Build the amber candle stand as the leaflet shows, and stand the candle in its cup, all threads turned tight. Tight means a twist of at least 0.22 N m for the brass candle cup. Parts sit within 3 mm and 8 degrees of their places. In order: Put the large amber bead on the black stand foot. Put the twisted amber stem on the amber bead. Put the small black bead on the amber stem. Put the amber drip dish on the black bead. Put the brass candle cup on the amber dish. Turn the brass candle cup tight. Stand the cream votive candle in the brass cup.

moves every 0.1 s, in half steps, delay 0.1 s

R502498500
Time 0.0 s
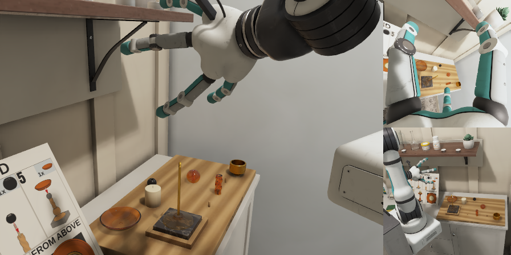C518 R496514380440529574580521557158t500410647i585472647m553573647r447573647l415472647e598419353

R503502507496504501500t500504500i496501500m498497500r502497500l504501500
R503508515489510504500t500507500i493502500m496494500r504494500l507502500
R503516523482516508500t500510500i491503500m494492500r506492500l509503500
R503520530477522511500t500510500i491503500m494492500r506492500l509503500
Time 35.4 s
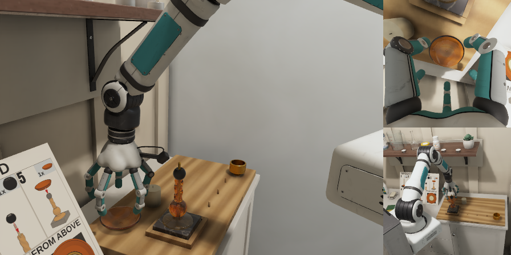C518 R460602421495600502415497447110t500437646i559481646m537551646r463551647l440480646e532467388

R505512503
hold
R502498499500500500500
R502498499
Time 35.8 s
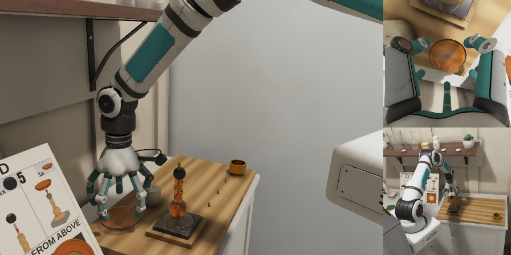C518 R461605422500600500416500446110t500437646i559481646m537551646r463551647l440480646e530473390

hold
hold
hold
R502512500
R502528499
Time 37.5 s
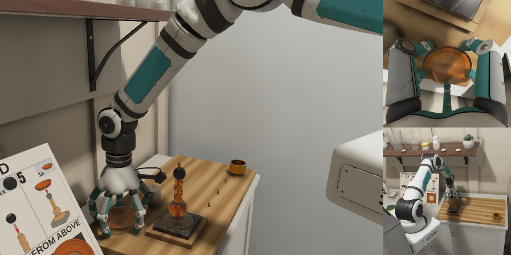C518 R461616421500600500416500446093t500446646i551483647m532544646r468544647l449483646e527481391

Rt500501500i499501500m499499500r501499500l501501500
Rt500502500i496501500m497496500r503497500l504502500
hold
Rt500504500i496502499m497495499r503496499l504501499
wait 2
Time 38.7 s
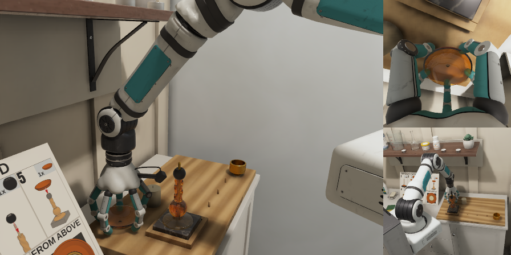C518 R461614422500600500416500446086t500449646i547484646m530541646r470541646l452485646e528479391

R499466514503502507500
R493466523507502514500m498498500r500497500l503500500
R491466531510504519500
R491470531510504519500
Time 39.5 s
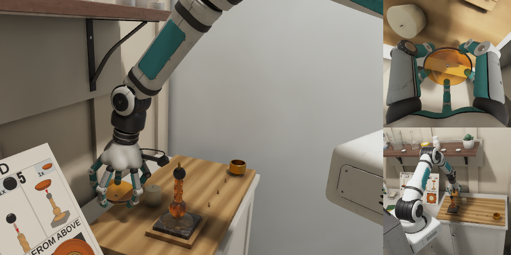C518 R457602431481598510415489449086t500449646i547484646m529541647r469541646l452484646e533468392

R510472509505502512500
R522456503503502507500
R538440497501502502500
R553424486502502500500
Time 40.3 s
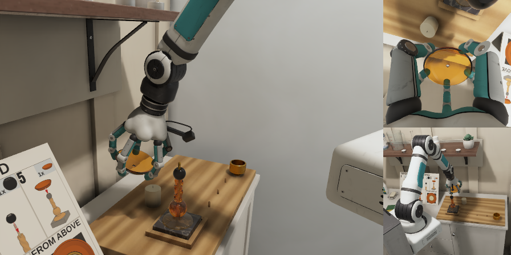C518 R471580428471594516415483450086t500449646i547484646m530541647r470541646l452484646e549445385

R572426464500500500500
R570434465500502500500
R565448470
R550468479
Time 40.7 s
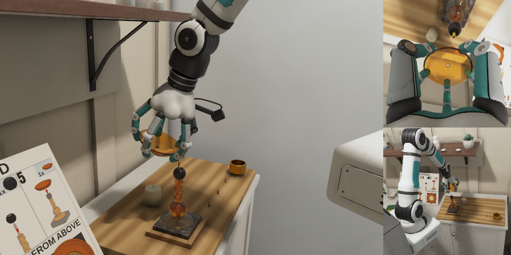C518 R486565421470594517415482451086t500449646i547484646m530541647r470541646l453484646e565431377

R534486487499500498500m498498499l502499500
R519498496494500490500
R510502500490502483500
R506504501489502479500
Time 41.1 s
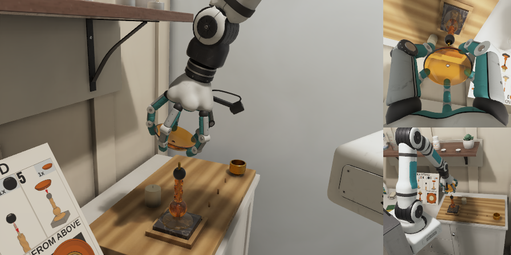C518 R494561418473595515414483451085t500449646i547484646m530541646r470541646l453484646e572427374

R506508501489500479500
R506514501488500481500
R508520502488502481500
R508524502490502481500
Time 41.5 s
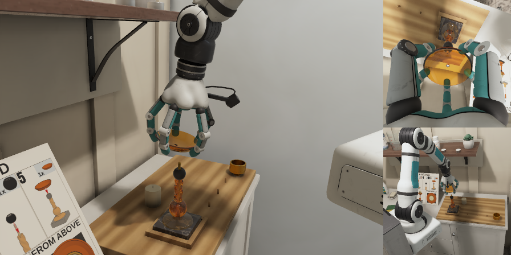C518 R495563418487599507412492453085t500449646i547484646m530541646r470541646l453484646e566430377

R507526504490500483500
R506524501492500490500
R506518501497500495500
R504508499
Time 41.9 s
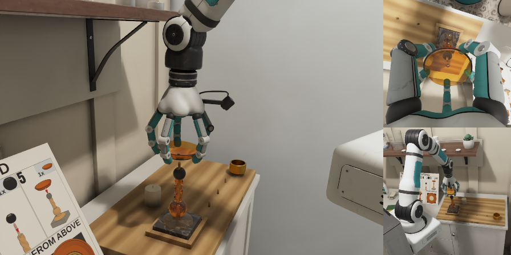C518 R496569418499600500411499454085t500449646i547484646m530541646r470541646l453484646e560435381

Ri498500500m499498500r501499500l503501500
hold
hold
R504500501
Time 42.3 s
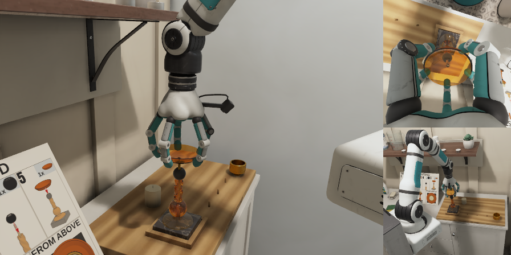C518 R496570418500600500411500454086t500449646i547484647m530541646r470541647l453484647e559436382

R503504503
R505508503
R504508501
R504508499
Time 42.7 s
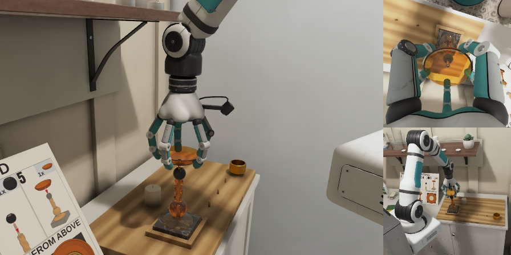C518 R496572419500600500411500454086t500449646i547484647m530541646r470541647l453484647e558437382

R502508499
R502510500
R502510500
R504510501
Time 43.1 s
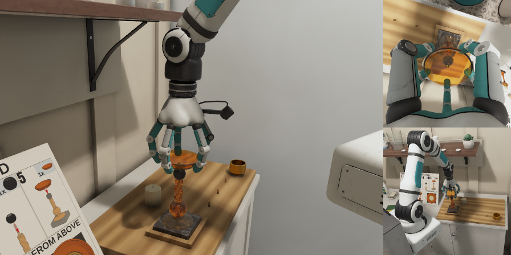C518 R496574419500600500411500454086t500449646i547484647m530541646r470541647l453484647e557438383

R504508499
R502508499r500498500l502501500
hold
R502500500t500505499i496502499m498495499r502496499l504502499
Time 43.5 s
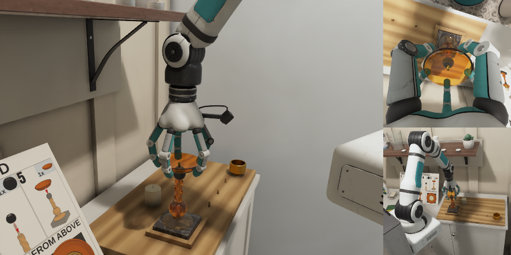C518 R496577419500600500411500454084t500450646i546484646m530541646r470540647l454485647e556439384

Rt500504500i497502500m498496500r502497500l502501500
Rt500502500i499501500m499497500r502498500
Rt500501500m499498500r501499500l501500500
Rt500501500m500499500l500500499
Rt500500499i500499500m500500499r499500500
Rt500499500i501500500m500501500r499501500l499500500
Rt500499500i501499500m501501500
Rt500498500i502500500m501501500r499501500l498499500
Rt500497500i503499500m502502500r498503500l497499500
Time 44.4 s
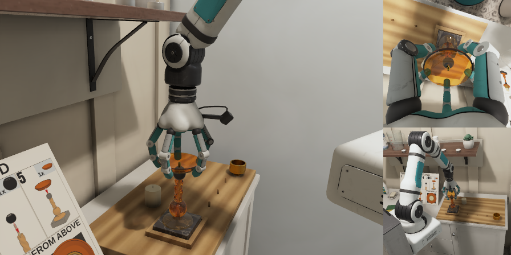C518 R496577419500600500411500454085t500450646i546484646m530541646r470540647l454485646e556439384

Rt500493500i508498500m504505500r496506500l492497500
Rt500491500i511497500m505508500r495508500l489497500
Rt500491500i510497500m505507500r495507500l490497500
Rr497505500
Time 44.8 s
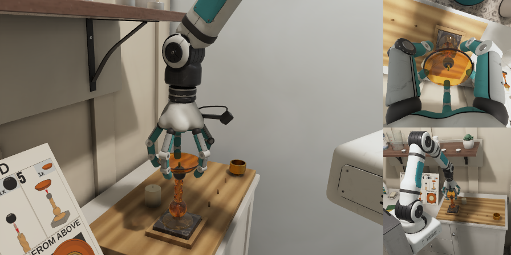C518 R496577419500600500411500454101t500441646i555482647m535547646r465547647l445482646e556439384

hold
Ri502500500
hold
R504496499
R506482499
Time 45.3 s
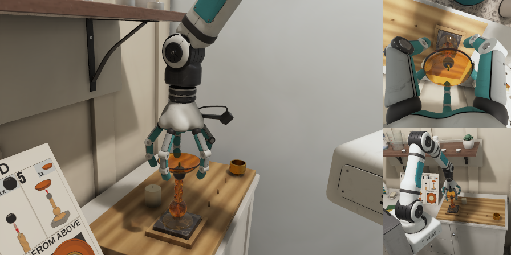C518 R496577419500600500411500454109t500437646i559481647m537550646r463550647l441481646e556439384

R508464500t500502500i498500500m499499500r501499500l502501500
R518450500500496500500t500506500i495501500m496496500r503496500l506502500
R529448501500492500500t500509500i492503500m494493500r505493500l509503500
R532456503500490500500t500511500i490503500m493491500r506491500l510503500
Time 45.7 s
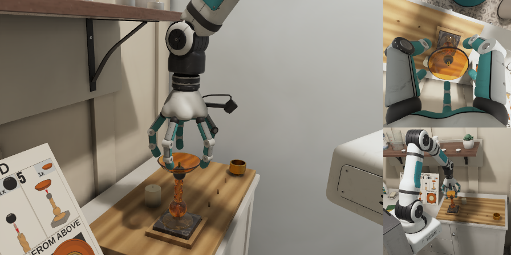C518 R499569419500600500412500452102t500441646i556481647m535548646r465548647l445482646e560435382

R531468509500490500500t500511500i489504500m493491500r507491500l511503500
R537482527500488500500t500511500i489504500m493491500r507491500l511503500
R544494547500486500500t500504500i496501500m498497500r502497500l503501500
R547512569500490500500t500504500i494502499m496494499r504494499l506502499
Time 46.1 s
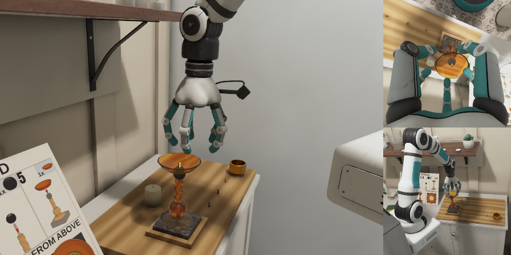C518 R506564423500600500417500445076t500455646i544486647m527538647r473538647l457486646e567431380

R546526583t500501500i499500500m500499500r501499500l501500500
R543536588500496498500t500504500i496501500m498497500r503496500l504501500
R539540589500494498500t500504499i495502499m497496499r503496499l504502499
R537542589500494500500t500509498i487504497m492489497r508489497l512504497
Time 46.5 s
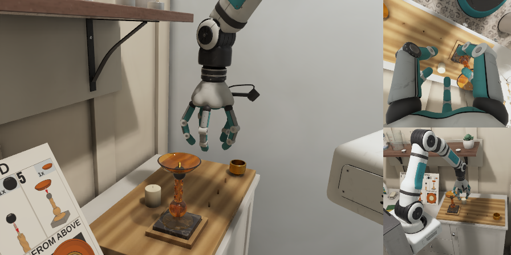C518 R515570441500600499419500441069t500458646i541487646m525535646r475534647l460487646e567434389

R537542589502492500500t500501500i499500500m499499500r501499500l501500500
R539542589502490500500t500502500i498501500m499498500r502498500l502501500
R539542587502490500500t500497502i505499502m503504502r497504502l495499502
R537542587502492500500t500498501i503499501
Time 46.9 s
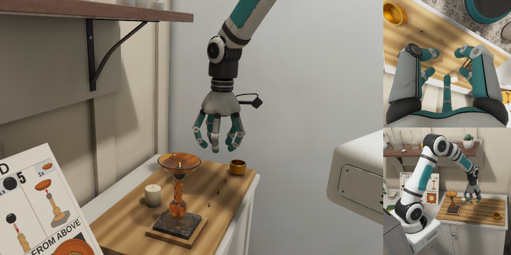C518 R522579460500600499423500436058t500462646i536488646m522530645r479530646l465489645e566443402

R537542589502490500500l497499501
R537542589502488500500t500499500
R535542588502488500500
R534538584502486500500
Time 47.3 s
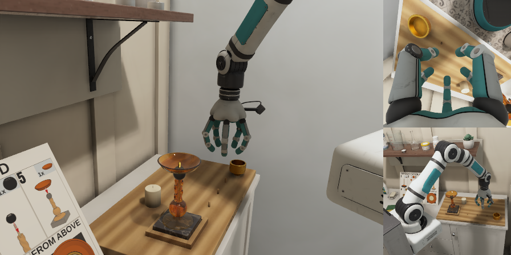C518 R530590482500600499430500429064t500460647i538488646m523532647r477532647l462488646e568457418

R531536577502486500500
R525526561502488500500
R517518541502492500500
R508506518502496500500
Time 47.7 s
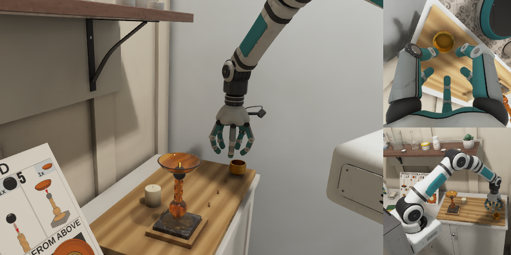C518 R535596495500600499436499423064t500460647i538487646m523532647r477532647l462488646e569465425

R503500505
hold
hold
hold
hold
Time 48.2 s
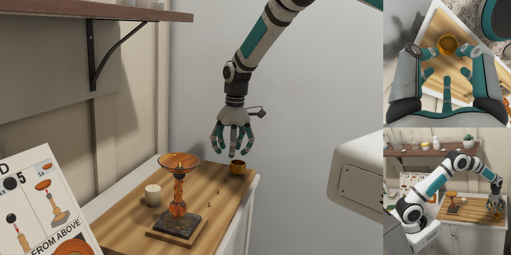C518 R536597496500600500436500423064t500460647i538487646m523532647r477532647l462488646e570467426

R501498496
hold
R500498498
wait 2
R512510501500502500500
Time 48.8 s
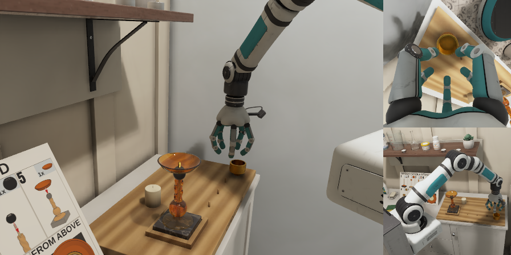C518 R535597496500600500436500423064t500460647i538487646m523532647r477532647l462488646e569467426

R522522503
R532534505500504500500
R532540505500506500500
R526540504
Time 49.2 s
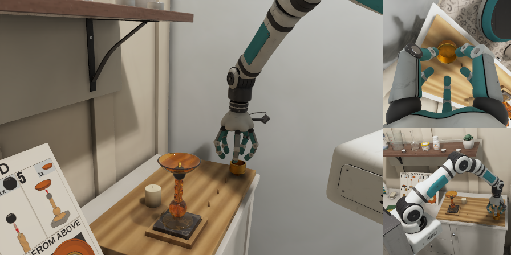C518 R541604497500600500434500425064t500460647i538487646m523532647r477532647l462488646e571471429

R516534502500502500500t500502500i499500500m499499500r501498500l501500500
R506530499t500505500i496502500m497496500r503495500l504501500
R502526499t500505500
R502514499t500505500i496501500m497496500r504495500l504501500
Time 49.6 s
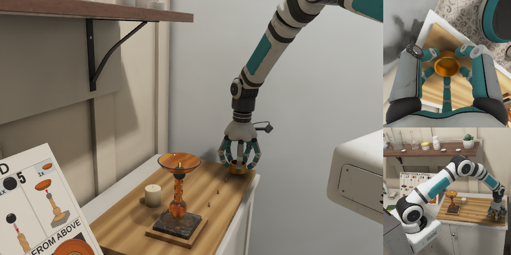C518 R543611498500600500433500425056t500464647i536489646m521530647r479529647l464488646e571476431

Rt500505500i495501500m497496500r504495500l504501500
Rt500505500m497496500r504495500l504501500
Rt500500499i496501500m497496500r500500499l504501500
Rt500500499i500501500m500500499r500500499l504501500
Rt500504499i497501499m497496498r504494498l503501499
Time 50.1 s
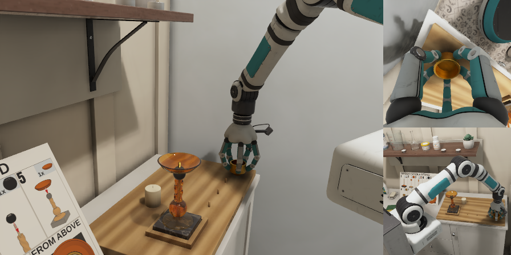C518 R543612498500600500433500425051t500466647i532489647m519527647r480527647l468489647e571476431

R500496498t500508498i492503497m495492496r508490496l507502497
R499480496t500511497i487504495m492488495r510487494l511504495
R497462493t500511496m491489495
R490456481500492500500
R481458467500482500500
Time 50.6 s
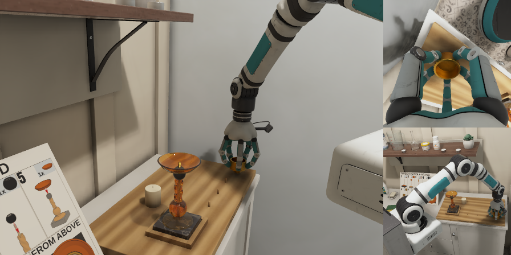C518 R542608497500600500433500425048t500468647i531490646m519526646r481526647l469490646e571473430

R469460448500474500500m492489495
R462460434500468500500
R461462429500464500500
R463462432500464500500
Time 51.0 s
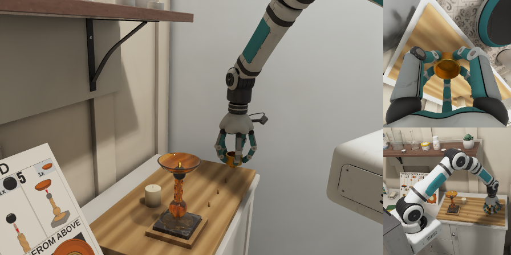C518 R536600487500600500448500415048t500468647i531490646m519526646r481526647l469490646e569463424

R463462432498464500500
R461458431498462500500
R461454431500462502500
R461450431500462502500
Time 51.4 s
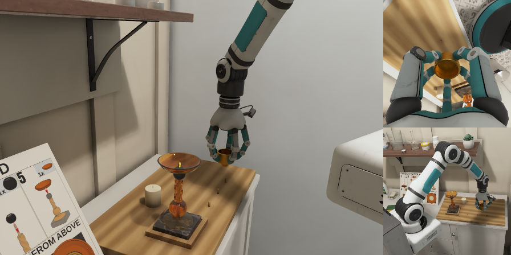C518 R526590470500600500477500403048t500468647i531490646m519526646r481526647l469490646e565451411

R463448430498462500500
R463446430498462500500
R463446432500462500500
R463444432500464500500
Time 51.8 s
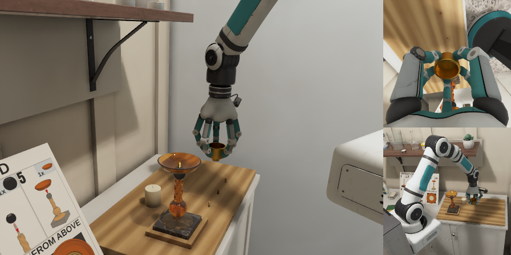C518 R519581457500600500502500400048t500468647i531490646m519526646r481526647l469490646e564444403

R463446430498464500500
R463450430498462501500
R462458434498462501500
R464464436498462500500
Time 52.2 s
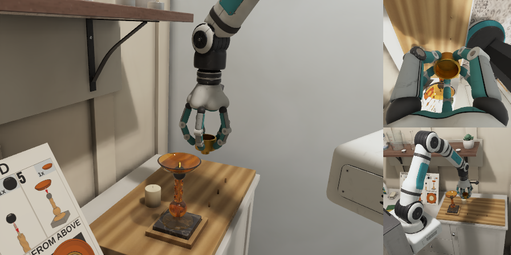C518 R509569440500600500533500405048t500468647i531490646m519526646r481526647l469490646e565436389

R467472441500464500500
R471480448500466502500
R478490456498472501500
R479494460498476500500
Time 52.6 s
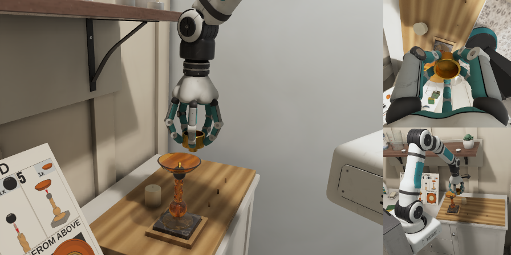C518 R503564429500600500554500416048t500468647i531490646m519526646r481526647l469490646e565434384

R477498460500476500500
R475500457500476500500i488505495r509488495
R483506467500482502500
R492510482500490502500
